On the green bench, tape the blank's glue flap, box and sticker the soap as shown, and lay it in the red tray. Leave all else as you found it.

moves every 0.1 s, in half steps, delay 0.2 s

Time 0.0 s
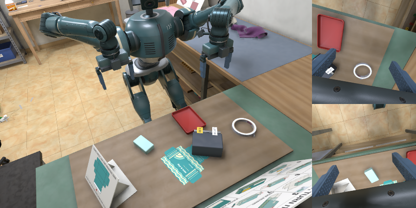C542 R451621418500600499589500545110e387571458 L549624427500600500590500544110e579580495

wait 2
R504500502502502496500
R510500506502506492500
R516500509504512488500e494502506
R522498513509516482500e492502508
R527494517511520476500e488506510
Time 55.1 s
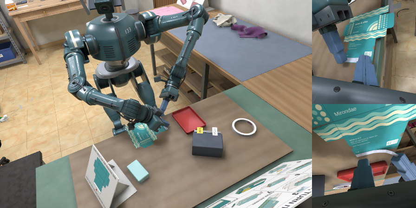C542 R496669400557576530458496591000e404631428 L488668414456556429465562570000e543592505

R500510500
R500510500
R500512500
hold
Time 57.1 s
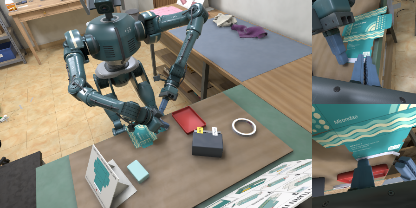C542 R496671400559576529457498590000e404633428 L487668416456555429465562570004e543592505

R500526502494500500500 L505478516487524484500
L502490498477542471500
R500526502498500502500 L502498486471554465500
L507500484467558461500
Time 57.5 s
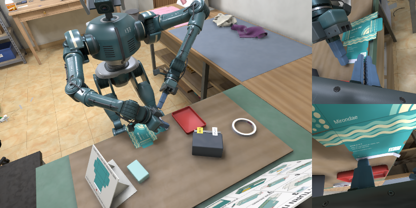C542 R496671400561575526458503590000e401633427 L487663421452554431479569569004e545589511

L510500486465558459500
L508500486465558461500
L504500486465560461500
L504500486465560461500
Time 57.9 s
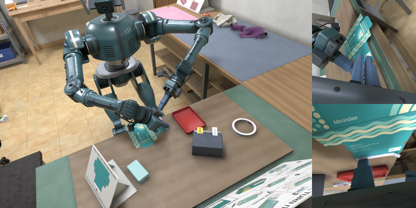C542 R496671400561575525458504590000e400633427 L488662419440554441527583549004e554612516

L502500486465560459500e485520471
L504502488465560459500e483510469
L506500486465560459500e481504467
L508502486467560461500e477498461
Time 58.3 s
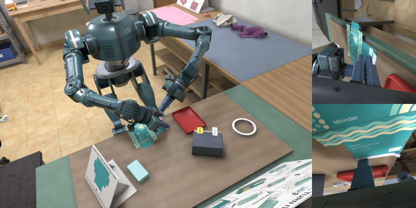C542 R496671400561575525458504590000e400633427 L489662416434559454563577507004e552622512

L508502486467560459500
L508502486465560459500
L511504484465560459500
L511504484465558461500
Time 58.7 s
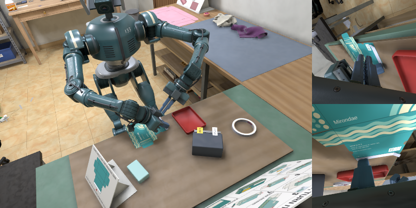C542 R496671400561575525458504590000e400633427 L490662414435569467575552459004e548622505

L511504484467558461500
L513502484469554463500e479484473
L508502486475542471500e485480479
L506502490483530479500e488488490
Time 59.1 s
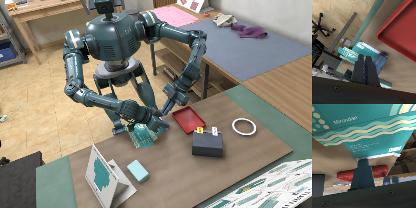C542 R496671400561575525458504590000e400633427 L492662411444579475558516420004e543621498

L504504494490516488500
hold
L502502498
hold
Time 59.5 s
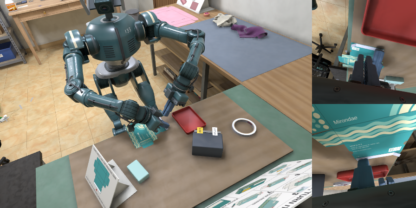C542 R496671400561575525458504590000e400633427 L493663409450583476543500410004e540618495

hold
hold
L502502496
L502504496
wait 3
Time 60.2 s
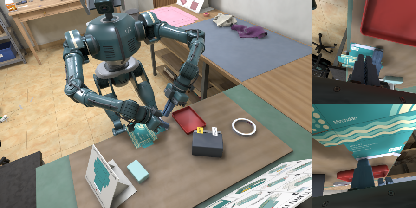C542 R496671400561575525458504590000e400633427 L494662409450583476543500410004e540618495

L492518488500500510495
L483532477499500518500
L481538479499502516500
L488532486500502510500
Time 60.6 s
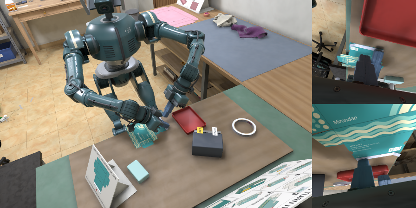C542 R496671400561575525458504590000e400633427 L492665408446581475543501410000e540620495

L494524492500500506500
L500516496
L500512498
L502512498
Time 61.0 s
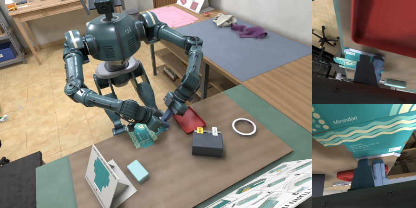C542 R496671400561575525458504590000e400633427 L490670405441577476543504410000e537626492

L502512498
L502514498
L502516498
hold
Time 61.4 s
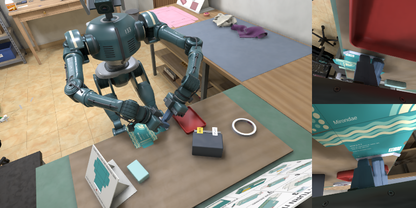C542 R496671400561575525458505590000e400633427 L490671405440576475542504410000e537627492

hold
L500516504
L496516508
L494516512
L493516516
L491516516
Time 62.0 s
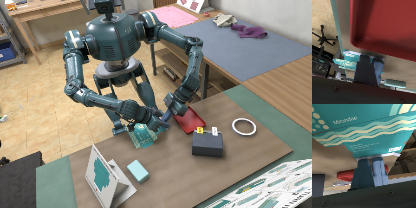C542 R496671400561575525458505590000e400633427 L490671405440576474543503410000e538627493

L491516516
L491516516e506496506
L491516516
L491516518
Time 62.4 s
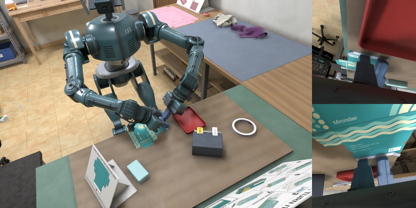C542 R496671400561575525458504590000e400633427 L489671408441576474543503410000e539627495

L491516518
L491516518
L491516518
L491516516
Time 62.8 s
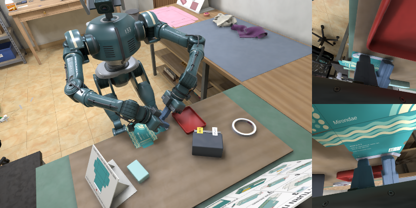C542 R496671400561575525458504590000e400633427 L488671410441576474543503410000e541626496

L491516516
L491516518
L491516518
L489516518
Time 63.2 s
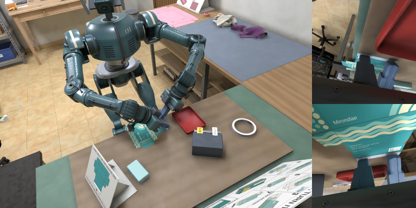C542 R496671400561575525457504590000e400633427 L487671412441576473543502410000e542626498

L489516518
L489516518
L491514518
L492508514
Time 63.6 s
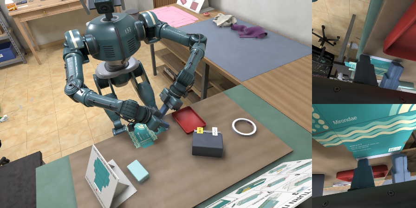C542 R496671400561575525457504590000e400633427 L486671414441576473544502410000e544626500

L498496510
L514480502
L534466495
L542464491
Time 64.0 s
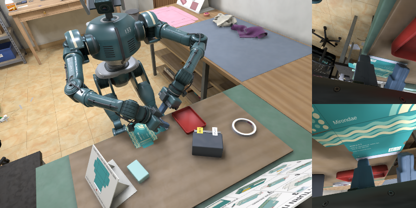C542 R496671400561575525457504590000e400633427 L484671417441577475543504410000e544626500

L540470491e504478502
L524484495e502486500
L510496498
hold
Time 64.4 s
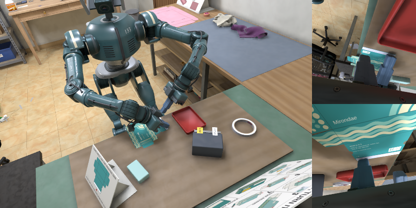C542 R496671400561575525457504590000e400633427 L492664416441577475543504410000e545623501

hold
R498500498498500506518 L506500502502498498500
R496478500492494508500 L512496508502496496500
R490468506472476511500 L517490517502496494500
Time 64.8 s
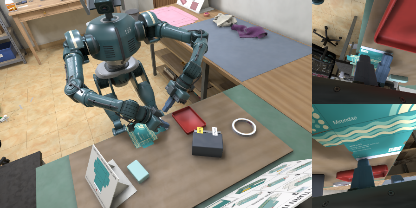C542 R496671400561575525457504590000e400633427 L493663416441577476543504410000e546622502

R482472511451458514500 L521486525504494494500
R476486511435446520500e492452492 L525486529506492492500
R474490511427438523500e488452494 L529484531506492490500
R474486509425436523500e488450494 L531482535506492490500
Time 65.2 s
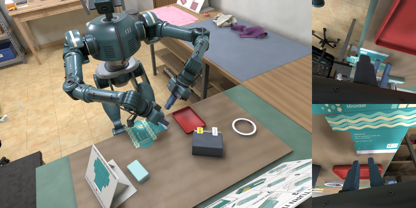C542 R494666401551584519443517580018e400628426 L496661419444579475546505411000e548620505

R474486509425436523500 L531482535506492490500
R474486509425436523500 L531482535506492490500
R472486511425436521500 L531480535506490490500e515474533
R466492513425436517500 L531482535506490488500e513472530
